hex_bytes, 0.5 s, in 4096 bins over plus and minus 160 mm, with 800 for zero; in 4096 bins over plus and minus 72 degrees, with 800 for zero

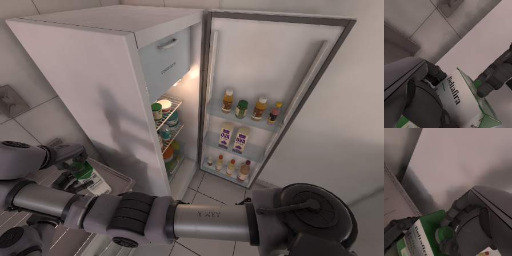R -422 479 297, 1 100 0, 3 0 100, 18, tips 9 30 124, 22 61 125, 5 64 125, -12 43 56, -28 40 51. L -431 540 286, 55 11 82, 83 0 -56, 83, tips 15 5 125, 25 -93 126, 5 -94 126, -15 -95 122, -37 -89 109. Base. Camera 1517, 0 70 72, 100 0 0

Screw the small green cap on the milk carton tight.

8008078017F88057D5F6D81F80C7FE8008008008007F47FC8008008008008008008268047FD7F280280949A8008008007FF8067F9800800800800800800800800800800800800
